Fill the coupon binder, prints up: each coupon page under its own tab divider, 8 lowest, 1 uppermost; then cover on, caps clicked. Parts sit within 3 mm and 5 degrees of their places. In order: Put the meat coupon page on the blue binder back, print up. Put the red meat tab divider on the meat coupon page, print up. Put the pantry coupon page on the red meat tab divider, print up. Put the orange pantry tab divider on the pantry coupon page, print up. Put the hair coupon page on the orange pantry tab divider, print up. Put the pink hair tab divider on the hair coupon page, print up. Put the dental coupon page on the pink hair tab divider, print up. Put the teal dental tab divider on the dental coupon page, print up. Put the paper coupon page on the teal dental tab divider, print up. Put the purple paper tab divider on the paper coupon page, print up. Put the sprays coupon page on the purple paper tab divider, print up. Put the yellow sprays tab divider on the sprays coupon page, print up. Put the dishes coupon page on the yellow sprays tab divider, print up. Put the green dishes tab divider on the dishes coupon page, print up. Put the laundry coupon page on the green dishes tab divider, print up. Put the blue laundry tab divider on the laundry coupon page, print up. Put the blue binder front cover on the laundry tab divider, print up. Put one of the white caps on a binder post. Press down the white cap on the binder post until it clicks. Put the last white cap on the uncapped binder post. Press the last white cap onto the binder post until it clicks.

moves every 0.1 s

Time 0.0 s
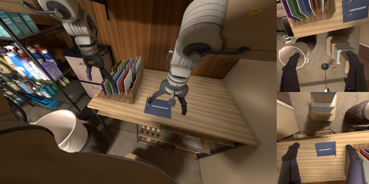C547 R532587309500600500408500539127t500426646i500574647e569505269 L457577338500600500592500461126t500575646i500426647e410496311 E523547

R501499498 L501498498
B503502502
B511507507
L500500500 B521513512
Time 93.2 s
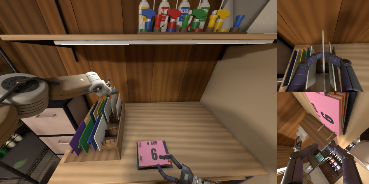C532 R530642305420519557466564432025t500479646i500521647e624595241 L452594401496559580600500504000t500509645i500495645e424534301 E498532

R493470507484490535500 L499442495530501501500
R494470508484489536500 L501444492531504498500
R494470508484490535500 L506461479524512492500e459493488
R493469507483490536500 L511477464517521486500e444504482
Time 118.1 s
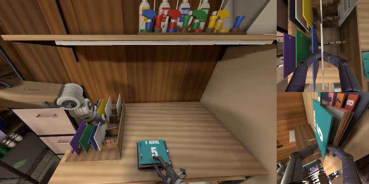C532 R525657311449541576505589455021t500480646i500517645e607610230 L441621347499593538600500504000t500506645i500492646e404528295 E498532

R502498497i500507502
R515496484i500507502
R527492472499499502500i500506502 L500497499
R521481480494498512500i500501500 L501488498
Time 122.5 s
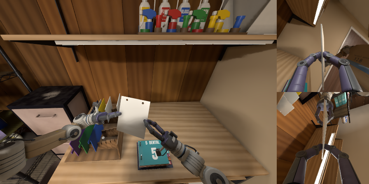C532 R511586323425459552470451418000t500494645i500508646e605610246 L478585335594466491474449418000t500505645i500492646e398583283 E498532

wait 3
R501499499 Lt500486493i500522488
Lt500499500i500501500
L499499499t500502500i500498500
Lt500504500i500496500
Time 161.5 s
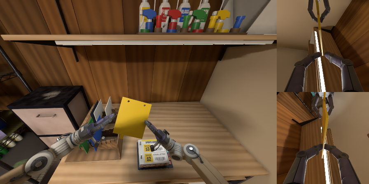C532 R512594328431432524514454412000t500494645i500508646e580613261 L469584329585466540479548585009t500513645i500487646e381594251 E498532

R507506495514511484500 L465515525491488514500
R510509494518515478500 L468514538488485518500
R512510492521517475500 L469513544487483521500
R512510492522517475500 L470513544488483521500
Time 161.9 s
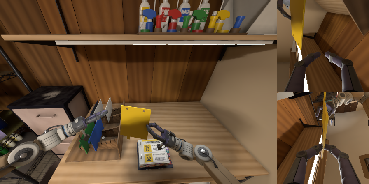C532 R515598326418448524487476404000t500494645i500508646e590613256 L456591343580492559453551572011t500514646i500486647e374585251 E498532

R511511492522518475500 L469513544487483521500
R510511492521518476500 L470514543487483520500
R509513491522518475500 L469513545487483521500
R508516490521517475500 L471513544487483521500
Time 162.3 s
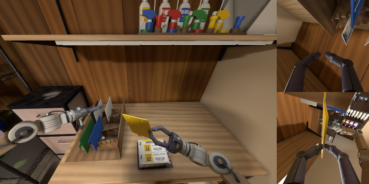C532 R518604323410472534460518410000t500494645i500508646e601612246 L442599364561526575423544547011t500514646i500486647e374578261 E498532

R508519489521517475500e512498471 L471513545487483521500e517483540
R508521489521517476500 L472514544487483521500e524482544
R507525488522518475500 L471514546487482521500e533481548
R506528487522518475500 L472515545487483520500
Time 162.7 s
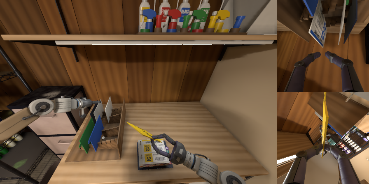C532 R522616319416494554455565438000t500494645i500508646e605611232 L426607387524557578403520515011t500514646i500486647e384570278 E498532

R506529487521517476500 L475516541488484519500
R505531486521517475500 L478518537490486518500
R505532486521518475500 L487519522493491512500
R504533486522518475500 L495519508497495506500
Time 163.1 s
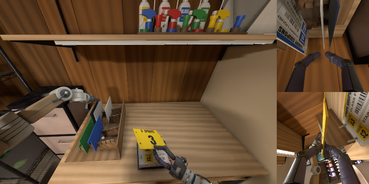C532 R524630314432502573473592473000t500494645i500508646e600611216 L417615399499569572400501498011t500514646i500486647e402563294 E498532

R503530487520516477500 L499512500
R502529489517514480500e479503486 L500505499
R502526492513511484500e495503506 L501500499
R502525494508507490500e501504514
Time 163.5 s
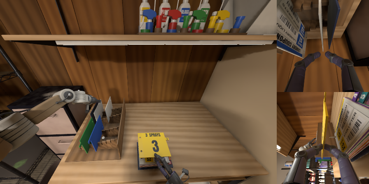C532 R526642311446501584496600496000t500494645i500508646e594612211 L417618400497569572400500496011t500514646i500486647e405564295 E498532

R502519497504503495500e498504511
R501510499e496503506
R500502499e498501503
Re499501502
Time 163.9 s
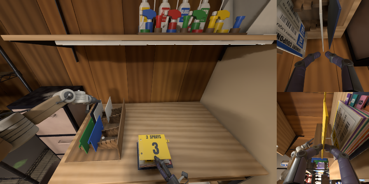C532 R526647310448500586500600500000t500494645i500508646e593613214 L417618400497569572400500496011t500514646i500486647e405564295 E498532

hold
hold
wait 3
R500501498499500499500 L500506497
R500504498496499499500e506500505 L500514496
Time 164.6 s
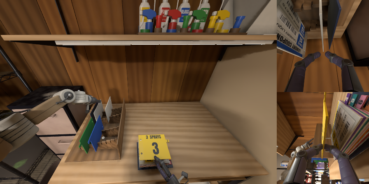C532 R526648310449501586500600499000t500494645i500508646e593613214 L417619400497569572400500496011t500514646i500486647e405565295 E498532

R500506498494499499500e508499506 L500517497499500500500
R501506499493499499500e507499505 L501515498
R501505500491500499500e506499503 L501514498
R500504501489500500500 L500511497
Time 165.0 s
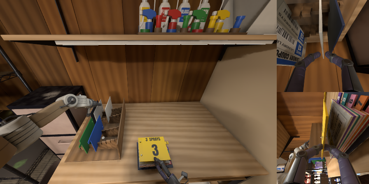C532 R526651310448511584502599488000t500494645i500508646e596612215 L417627399497570571400500496011t500514646i500486647e407568295 E498532

R500502501486500500500
R500500500483500499500 L500500498
R500500500481500499500
R501500500482500499500
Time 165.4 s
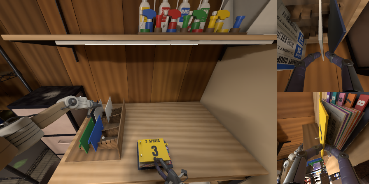C532 R526652310448531579503594465000t500494645i500508646e600611216 L417628399497570571400500496011t500514646i500486647e408569295 E498532

R501499500489500499500
Rt500525484i500461471
hold
hold
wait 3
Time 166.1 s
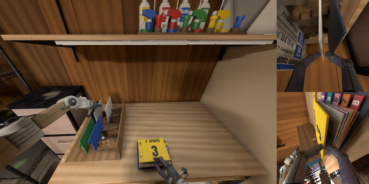C532 R526653310448539576503590456000t500495645i500508646e601611218 L417628399497570571400500496011t500514646i500486647e408569294 E498532

R499500500499500500500
hold
R500499499
hold
Rt500519490i500468480 Lt500495500i500505500
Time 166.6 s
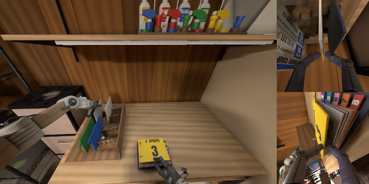C532 R526653310448540576503589455000t500495644i500508646e601611218 L417628399497570571400500496011t500514646i500486647e408569294 E498532

Rt500507497i500488495
R500498499t500499500i500501500 Li500505500
Rt500497500i500503500 Lt500495500i500505500
Rt500495500i500504499 Lt500495500i500505500
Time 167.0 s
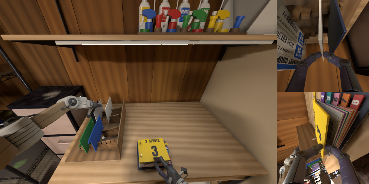C532 R526653310448540576503589455003t500492645i500512647e601611218 L417628399497570571400500496001t500509646i500491647e408569295 E498532

R500499500t500487500i500510499 Lt500495498i500508496
Rt500487501i500510499 Lt500486492i500524486
Rt500491501i500507500 Lt500476484i500537473
Lt500474482i500539471
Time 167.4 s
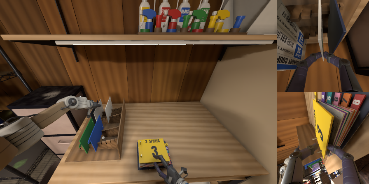C532 R526653310448540576503589455023t500480646i500518646e601611218 L417628399497570571400500496000t500507645i500493646e408569294 E498532

Lt500474483
Ri500503501
hold
R503499497i500504502
R516496484
R527493472499499502500 L501496498
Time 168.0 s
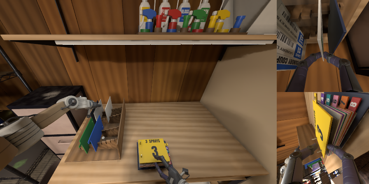C532 R529652308448540576504589455025t500479646i500521647e604609216 L417628399497570571400500496000t500506645i500493646e408569294 E498532

R520485481495496513500i500501500 L501486498
R505478498489493525500i500499499 L501474497
R497475508485492532500i500498499 L501461495501502498500
R495474508484490535500 L501451490502504495500
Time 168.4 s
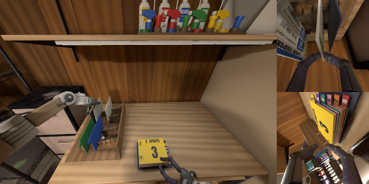C532 R532644305431531566481579442025t500479646i500521647e616602220 L417619399499569572400501497000t500506645i500493646e403565294 E498532

R495473507484490536500 L501448479504509491500
R495472507483490536500 L502447470505513486500
R494472507483490536500 L502449465506515484500
R494473508484490535500 L504451465506516484500
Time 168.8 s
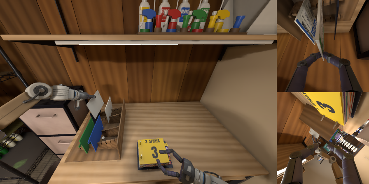C532 R530632308413503550457545422025t500479646i500520647e618602229 L418597388522562575402517514000t500506645i500493646e386562284 E498532

R494474508484490535500 L509454464507518482500
R494474507484490535500 L517460463507519480500e475500472
R493473507484490536500 L529473461508521478500
R493474506484491535500 L539487463509522478500
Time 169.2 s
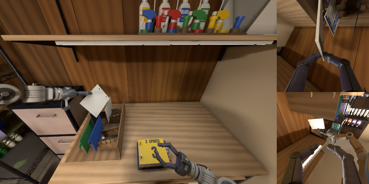C532 R527621311415467541457500410025t500479646i500520647e608609236 L427581372556543570418540541000t500506645i500493646e375564271 E498532

R493474506484491535500 L544495464509522478500
R492473507484491535500 L547498465509522477500
R487469510486492532500 L549500465509522477500
R483465513488493527500 L550501464509522477500
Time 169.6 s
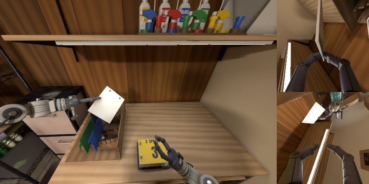C532 R523608315434438542479462410025t500479646i500520647e591616237 L447579357585513551451554568000t500506645i500493646e376576266 E498532

R483470512493496516500 L549501465509521478500
R486479509497498506500 L549500466509520478500
R493488505 L550500467509520478500
L547500469508519480500
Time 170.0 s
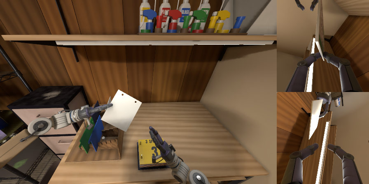C532 R517599320442431543490453412025t500479646i500520647e582618238 L468579342595478523492553584000t500506645i500493646e387588268 E498532

L538500474507516484500
R501499499 L526500481505511489500
L513499490502506494500
L504498496
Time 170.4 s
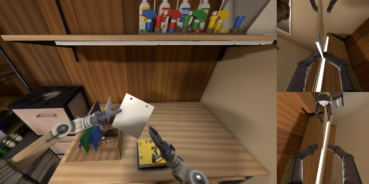C532 R517599320442431543490453412025t500479646i500520647e582618238 L479579334592460505516547587000t500506645i500493646e396593272 E498532

hold
hold
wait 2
L501499499
R501498498
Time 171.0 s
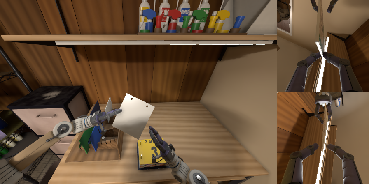C532 R517599320442431543489453412025t500479646i500520647e582618238 L479579334592460505516547587000t500506645i500493646e396593273 E498532

L501499499
hold
R501499499
hold
R499496499499500500500t500505500i500495500
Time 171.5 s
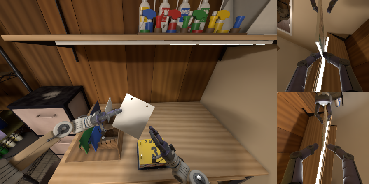C532 R517598320442432544489453412025t500480646i500520647e582618238 L479580334592460505516547587000t500506645i500493646e396593273 E498532

R496492499497500500500
R492487502497500499500i500495500e490503494
R489483506t500505500i500495500e487502502
R488484508t500505500i500495500e488501507
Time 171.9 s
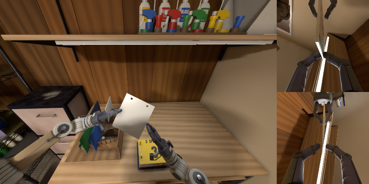C532 R513593322441433546489451414012t500486646i500514647e579619237 L479579334592460505516547587000t500506645i500493646e396593273 E498532

R491488507i500495500e492500507
R495492504t500505500i500495500e495500505
Rt500505500i500495500e499500502
Ri500495500
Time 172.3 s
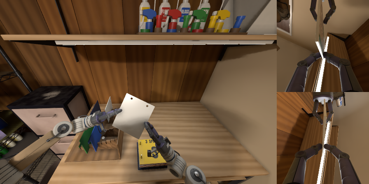C532 R511591323441433546489451414002t500491646i500510647e577619238 L479579334592460505516547587000t500506645i500493646e396593273 E498532

Rt500501500i500498500
Rt500510495i500483492
Rt500521488i500469480
Rt500528482i500461471
Lt500487493i500522488
Ri500462472 Lt500499500i500501500
L500498499t500502500i500498500
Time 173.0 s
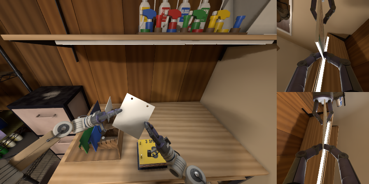C532 R511591323441433546489451414000t500493645i500507646e577619238 L479579334592460505516547587000t500508645i500492646e396593273 E498532

Lt500504500i500496500
Li500497499
hold
hold
hold
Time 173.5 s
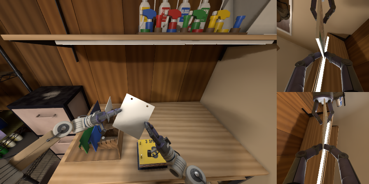C532 R511591323441433546489451414000t500493645i500507646e577619238 L479579334592460505516547587007t500512645i500488646e396593273 E498532

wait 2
L496501498
L487505498
R501500498502502497500 L475510498499497503500
R503503498505505492500 L465514499496493509500
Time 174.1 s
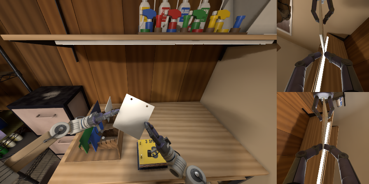C532 R511591323440434546487452413000t500493645i500507646e577619238 L473582334592462507513548587007t500512645i500488646e393592270 E498532

R506506496510509484500 L462515500493489516500t500501500i500499500
R509509494515513476500 L465514502490485521500t500502501i500498501
R512512494518515471500 L469513504488482525500
R513513494518516471500 L472512504487482525500t500502501
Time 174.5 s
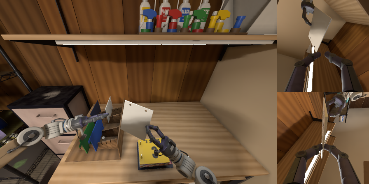C532 R515596322428447545460479411000t500493645i500507646e589617237 L458590336595493530480559578010t500513646i500487646e378586258 E498532

R512513494518516471500 L472512505487482525500
R510514494519516470500 L472512505488482526500
R510517493519516469500 L471512506488481526500
R510520492519516470500 L472513506487481526500
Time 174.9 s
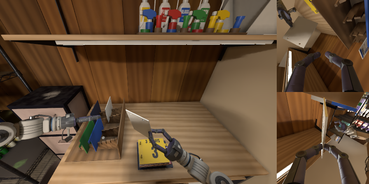C532 R518603320421468552440525424000t500493645i500507646e601613233 L445597340579534552439556556011t500514646i500486647e368575252 E498532

R509525491519516470500 L472514506487481527500
R509528490519516470500 L472514506487481526500
R508531489519517470500 L472514507487481526500
R507534489519517470500 L473514507487482526500e519483545
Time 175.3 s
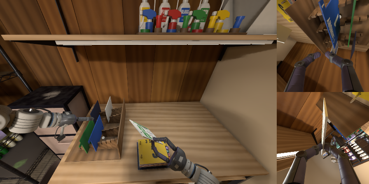C532 R522616316425487564447570452000t500493645i500507646e606610225 L431604343543568559410535525011t500514646i500486647e369568261 E498532

R506536490518516471500 L475515507487482526500e522477548
R506536490518515471500 L477517507488483525500e525471547
R505535489517515472500 L482518506491487520500e523471537
R505538488518515472500 L488519503494492512500e514481521
